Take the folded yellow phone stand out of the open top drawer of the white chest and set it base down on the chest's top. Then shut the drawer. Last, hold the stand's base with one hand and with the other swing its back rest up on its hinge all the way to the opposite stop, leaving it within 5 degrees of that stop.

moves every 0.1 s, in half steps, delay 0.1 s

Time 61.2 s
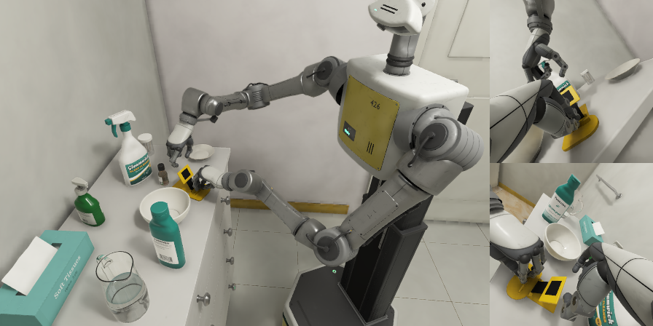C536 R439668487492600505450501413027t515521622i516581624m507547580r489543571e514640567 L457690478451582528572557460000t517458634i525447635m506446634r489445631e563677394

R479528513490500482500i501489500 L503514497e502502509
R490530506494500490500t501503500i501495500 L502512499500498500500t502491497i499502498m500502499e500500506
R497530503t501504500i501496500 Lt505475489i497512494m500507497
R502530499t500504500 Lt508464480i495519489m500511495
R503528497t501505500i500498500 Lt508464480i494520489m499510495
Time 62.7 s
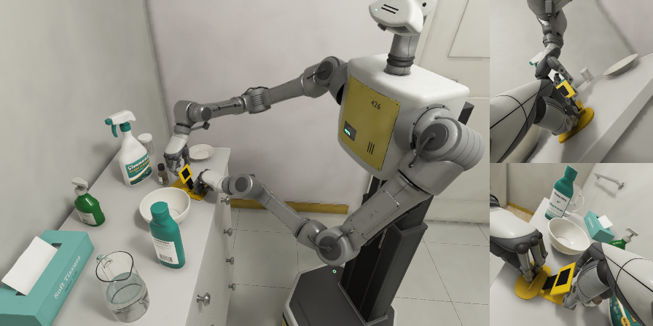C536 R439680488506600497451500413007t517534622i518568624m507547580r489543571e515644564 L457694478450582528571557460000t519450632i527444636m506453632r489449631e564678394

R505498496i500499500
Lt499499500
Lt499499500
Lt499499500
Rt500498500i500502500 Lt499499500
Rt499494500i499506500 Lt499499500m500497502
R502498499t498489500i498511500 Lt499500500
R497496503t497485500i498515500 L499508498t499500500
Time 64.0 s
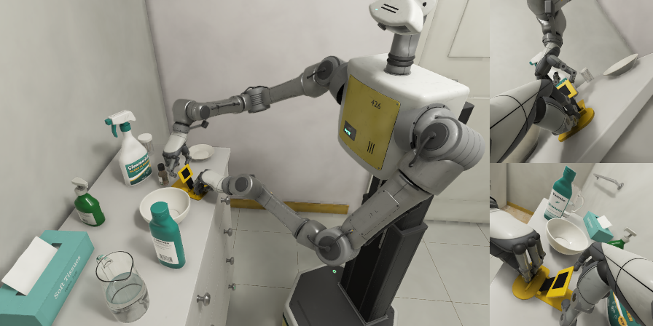C536 R437679488506600497451500413043t513508624i516589627m507547580r489543571e514643564 L457694478450582528571558460000t519450632i527443636m506452633r489449631e564677394

R494474502t501507501 L503500497t499500500e491494492
R497464503t501504500i500498499 L505492496t499500500
R505452506 L509480498t499500500
R515442508t500501500e495482510 L517468498t499499500i497507498m500495502r500496500
R525434510 L537458502t500497499i497507497
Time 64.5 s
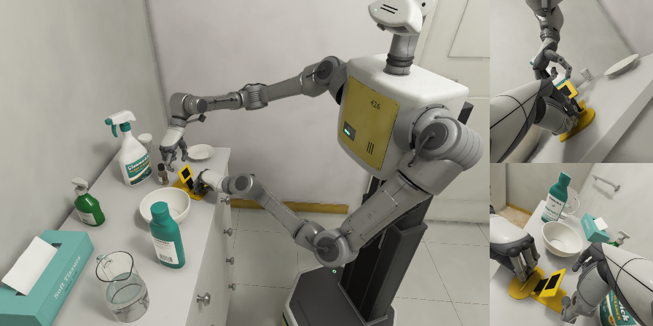C536 R436672490506600497451500413036t513515626i516586627m507547580r489543571e513639565 L457693477450582528572557460000t519451632i526443636m506452633r489449631e562676391

R528438510 L552452505t500496499i497508497m500496502
R522452510 L559450507t500495498i498509496m500497501
R514474504 L556454507t500494498i498510496
L541468504t500494498i497511496
R502498499 L523484502t499502501i498506498m501496502
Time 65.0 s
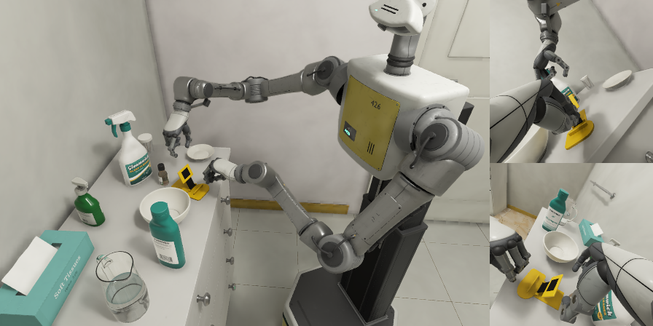C536 R441659492505600497451500413035t514515626i516586627m507547580r489543571e513634570 L470681479450582528571558460000t519450632i526442636m506451632r489445631e565678388

L508494501t499504501i498505499m501495503
Li499505498
Lt499504500
L504498499m500495502
Li500503499
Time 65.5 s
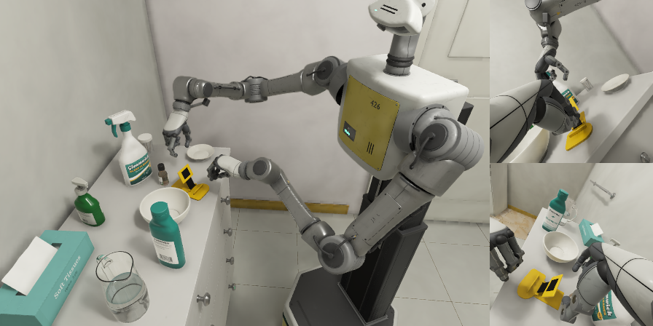C536 R440659492506600497451500413035t514515626i516586627m507547580r489543571e513634569 L472679479450582528572557460000t518452633i525444636m506451633r489445631e565678387

Lt500502500i500502499
L503498497
Lt500501500i500500499m500496502
Lm500499501
hold
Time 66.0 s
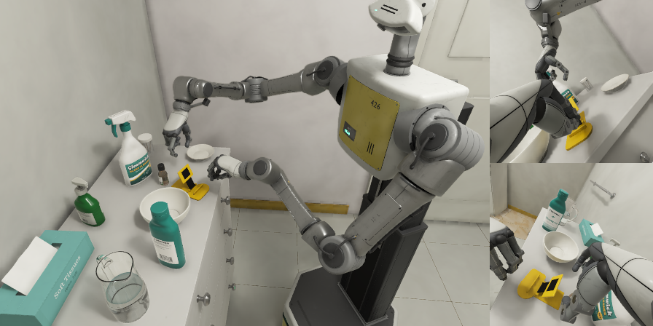C536 R440659492506600497451500413035t514515626i516586627m507547580r489543571e513634569 L472679479450582528572557460000t518456633i525447635m506446635r489445631e565678387

hold
Li500498500
hold
hold
Lt500499499
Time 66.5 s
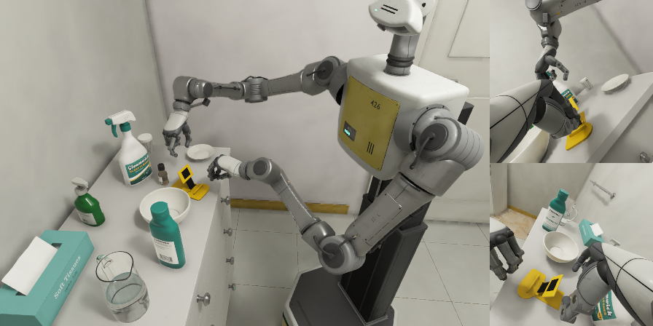C536 R440659492506600497451500413035t514515626i516586627m507547580r489543571e513634569 L472679479450582528572557460000t517457633i525447635m506446635r489445631e566678387

hold
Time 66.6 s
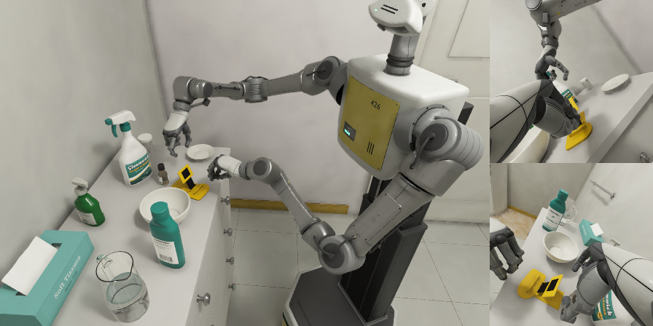C536 R440659492506600497451500413035t514515626i516586627m507547580r489543571e513634569 L472679479450582528572557460000t517457633i525447635m506446635r489445631e565678387

hold
hold
Lt500499500
hold
hold
hold
Lm500501499
hold
hold
hold
hold
hold
Lt500499499i501497500
hold
hold
hold
hold
Lt500499500
hold
hold
hold
hold
hold
hold
hold
Li501498500
hold
hold
hold
hold
hold
hold
hold
hold
hold
hold
hold
Li500498500
hold
hold
hold
hold
hold
hold
hold
hold
Li501497500
hold
hold
hold
hold
hold
hold
hold
hold
hold
hold
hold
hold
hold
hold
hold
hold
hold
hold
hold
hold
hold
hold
Lt500498500
hold
Li500498500
hold
hold
hold
hold
hold
Li501498500
hold
hold
hold
hold
hold
Lt500499499
hold
hold
hold
hold
hold
hold
hold
hold
hold
hold
hold
hold
hold
hold
hold
hold
hold
Lt500498500
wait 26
Lt500499499
hold
Li500497500
hold
hold
hold
hold
hold
hold
hold
hold
Lt500498500
done
